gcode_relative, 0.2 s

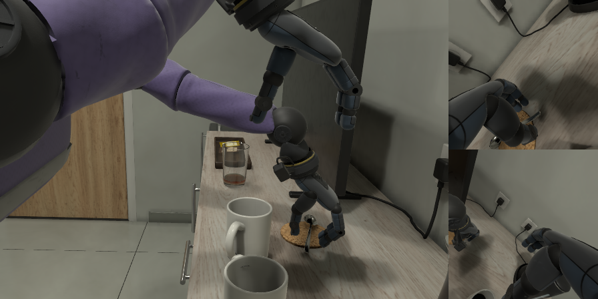R 494 54 291, 0 0 -100, 100 0 0, 83, tips 17 -11 104, 26 92 107, 7 92 107. L 572 233 38, -20 9 -98, -97 15 21, 36, tips 17 -14 106, 26 -66 106, 7 -66 106. Camera 394 -367 371, 3 96 -29, 100 -2 3

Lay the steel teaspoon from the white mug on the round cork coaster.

T2 G91 G1 X-2.7 Y0.2 Z28.9 A0.0 B0.0 C0.0 S35.6
T2 M100 (middle) 0.0 1.0 0.5
